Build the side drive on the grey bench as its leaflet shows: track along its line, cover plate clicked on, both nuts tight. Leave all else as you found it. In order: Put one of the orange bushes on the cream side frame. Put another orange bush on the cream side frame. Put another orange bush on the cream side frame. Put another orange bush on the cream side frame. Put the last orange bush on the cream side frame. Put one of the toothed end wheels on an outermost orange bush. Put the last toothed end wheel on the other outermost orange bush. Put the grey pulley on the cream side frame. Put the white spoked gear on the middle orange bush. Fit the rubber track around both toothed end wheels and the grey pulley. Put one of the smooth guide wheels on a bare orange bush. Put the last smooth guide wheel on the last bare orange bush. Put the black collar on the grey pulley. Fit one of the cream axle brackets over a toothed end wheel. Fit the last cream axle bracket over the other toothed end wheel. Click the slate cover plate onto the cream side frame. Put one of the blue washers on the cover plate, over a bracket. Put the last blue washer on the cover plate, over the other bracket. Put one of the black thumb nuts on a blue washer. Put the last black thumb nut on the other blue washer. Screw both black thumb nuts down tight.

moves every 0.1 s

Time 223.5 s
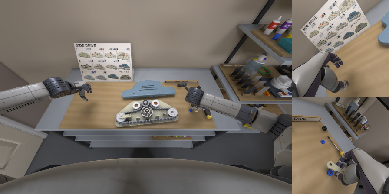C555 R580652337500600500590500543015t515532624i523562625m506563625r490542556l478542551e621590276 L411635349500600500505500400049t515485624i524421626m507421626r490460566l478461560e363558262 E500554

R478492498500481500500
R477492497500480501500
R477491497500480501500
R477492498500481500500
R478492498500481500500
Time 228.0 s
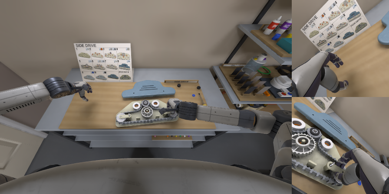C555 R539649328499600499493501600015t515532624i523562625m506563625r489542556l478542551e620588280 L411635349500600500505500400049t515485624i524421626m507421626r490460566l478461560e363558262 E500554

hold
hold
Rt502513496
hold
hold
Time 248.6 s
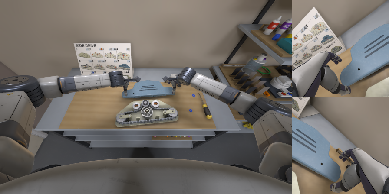C555 R547645374501600498493502600080t515499624i523594625m506594625r490541566l479539560e609589292 L467643368500600500508500400080t515501624i523406626m507406625r490460566l478461560e398572305 E500554

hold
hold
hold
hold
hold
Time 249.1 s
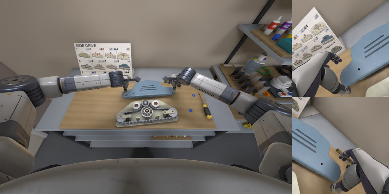C555 R547645374501600498493502600080t515499624i523594625m506594625r490541566l479539560e609589292 L467643368500600500508500400080t515501624i523406626m507406625r490460566l478461560e398572305 E500554

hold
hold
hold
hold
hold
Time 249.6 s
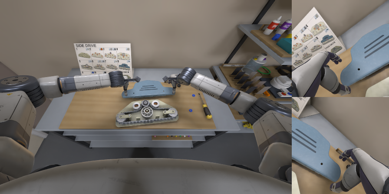C555 R547645374501600498493502600080t515499624i523594625m506594625r490541566l479539560e609589292 L467643368500600500508500400080t515501624i523406626m507406625r490460566l478461560e398572305 E500554

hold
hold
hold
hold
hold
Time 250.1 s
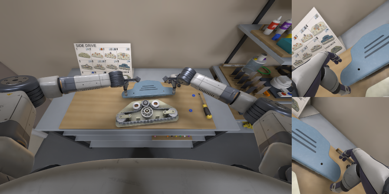C555 R547645374501600498493502600080t515499624i523594625m506594625r490541566l479539560e609589292 L467643368500600500508500400080t515501624i523406626m507406625r490460566l478461560e398572305 E500554

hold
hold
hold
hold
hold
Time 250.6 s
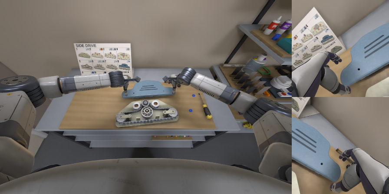C555 R547645374501600498493502600080t515499624i523594625m506594625r490541566l479539560e609589292 L467643368500600500508500400080t515501624i523406626m507406625r490460566l478461560e398572305 E500554

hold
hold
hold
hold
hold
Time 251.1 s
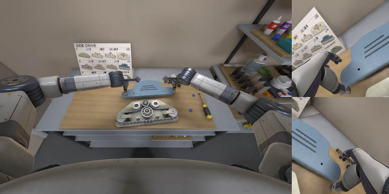C555 R547645374501600498493502600080t515499624i523594625m506594625r490541566l479539560e609589292 L467643368500600500508500400080t515501624i523406626m507406625r490460566l478461560e398572305 E500554

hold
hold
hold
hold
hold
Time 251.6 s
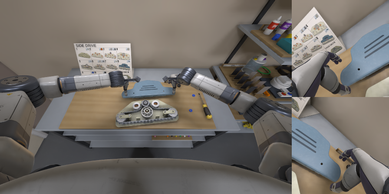C555 R547645374501600498493502600080t515499624i523594625m506594625r490541566l479539560e609589292 L467643368500600500508500400080t515501624i523406626m507406625r490460566l478461560e398572305 E500554

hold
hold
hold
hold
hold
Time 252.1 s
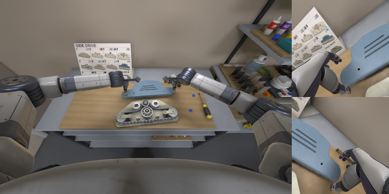C555 R547645374501600498493502600080t515499624i523594625m506594625r490541566l479539560e609589292 L467643368500600500508500400080t515501624i523406626m507406625r490460566l478461560e398572305 E500554

R499505500 L500506501
R499511501501500501500 L500513501
R498515501 L500518500
R499516501 L500518500500500501500
R498516501 L500519500
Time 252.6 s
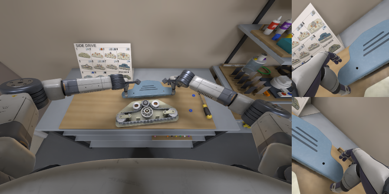C555 R547650374500600499493501600080t515499624i523594625m506594625r490541566l479539560e608591292 L467649368500600500508500400080t515501624i523406626m507406625r490460566l478461560e399575305 E500554

R498516501501499500500 L500519500
R498514501 L500517500
R500512500 L500514500e504505501
R500506500 L500508501
R500502500
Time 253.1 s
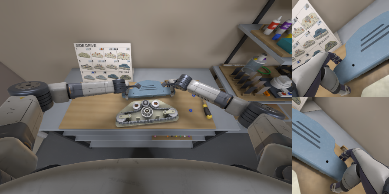C555 R546656374500600500492500600080t515499624i523594625m506594625r490541566l479539560e606594291 L467656368499600500508500400080t515501624i523406626m507406625r490460566l478461560e401579305 E500554

L500500500
hold
hold
hold
Rt500507500i500494500m500495500 Lt500495500i500504500m500505500
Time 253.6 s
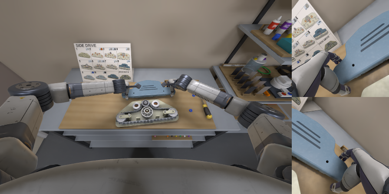C555 R546656374500600500492500600080t515499624i523594625m506594625r490541566l479539560e606594291 L467656368499600500508500400080t515501624i523406626m507406625r490460566l478461560e401579305 E500554

hold
Rt500507500i500495500m500495500 Lt500495500m500505500
Rt500506500i500494500m500495500 Lt500495500i500504500m500505500
Rt500506500i500494500m500495500 Lt500495500m500505500
Rt500505500i500495500m500495500 Lt500496500i500504500m500505500
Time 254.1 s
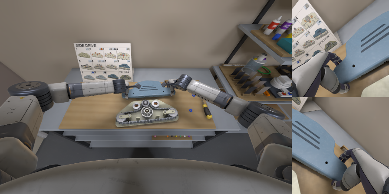C555 R546656374500600500492500600064t515507624i524587625m506587625r490541566l479539560e606594291 L467656368499600500508500400067t515494624i523411626m507413625r490460566l478461560e401579305 E500554

Rt500500501i500501500m500495500 Lt500496500i501504500m500505500
Rt500502500i500499500m500499500 Lt500501500i500499500m499500500
Rt501512500i500495500m500497499r500500498l500500499 Lt500491500i500503500m500503500r500500499l501500499
Rt501522498i499490500m500493499r500500497l500500497 Lt501481499i499507500m500507499r500500497l501500497
Rt501526497i499487500m500489498 Lt501475497i499511499m500511498
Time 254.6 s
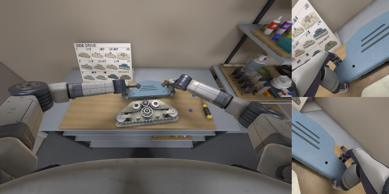C555 R546656375500600500492500600061t515509624i524586625m506585625r490541565l479539558e606594291 L467656368499600500508500400062t515491625i523413626m506415625r490460565l479461558e401579305 E500554

Rr500500497l501500497 Lr500500497l501500497
Ri499486499m500488498r500500497 Lt501477497i500513500m500513498r500500497l501500497
Rl501501498 Li500513500
Rr500500497l500500498 Lr500500497l500500498
Lr500500497l500500498
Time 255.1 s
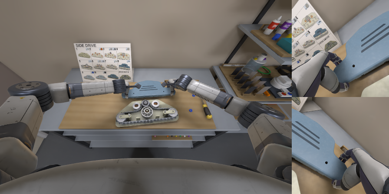C555 R546656375500600500492500600060t515510624i523585625m506584625r490540561l479540555e606594291 L467656368499600500508500400060t515490625i524414626m507416625r490460560l479461554e401579305 E500554

R500499500r500501497l500500498e502496501 L500498500
R500491500 L500490500
R500481501 L500480501r500499498l500499499
R500471501r500501498l500501499 L500470501
R500466500 L500465500
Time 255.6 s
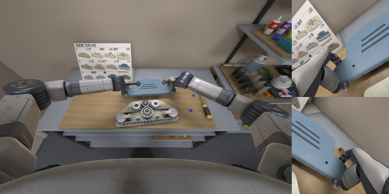C555 R546650375500600500492500600060t515510624i523585625m506584625r490541558l479540552e608591292 L467649368500600500508500400060t515490625i524414626m507416625r491459557l479460552e399576305 E500554

R499464498 L499464498r499499499l500499499e492480501
R499466495r499501499l500501499 L499465493e490480499
R498472485 L498473481500500500500e488486495
R497479473 L497481470r500498499l500499499e484493490
R496489464500499500500 L496491461500499500500e483497488
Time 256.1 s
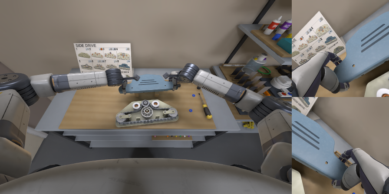C555 R545636371500600500492500600060t515510624i523585625m506584625r490543556l478542551e612585291 L466635364499600500509500400060t516490625i524414626m507416625r490459556l478459551e394568303 E500554

R495496460 L496496458e484501487
R495500458500499500500 L496500456e485501487
R495500458 L496501456499499500500e487502488
R495500459500499500500 L496500457e488503488
R495500460 L496500459e489504488
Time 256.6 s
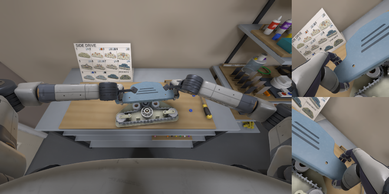C555 R543634349500600501491499600060t514510624i523585625m506584625r490543556l478542551e619586283 L464634340500600500511500401060t515490625i524414626m507416625r490457556l478458550e387569297 E500554

R496500467500499500500 L497500466500500500500e492503491
R497500476 L497501475e495502494
R499500488499499500500 L499500487
hold
R500500500
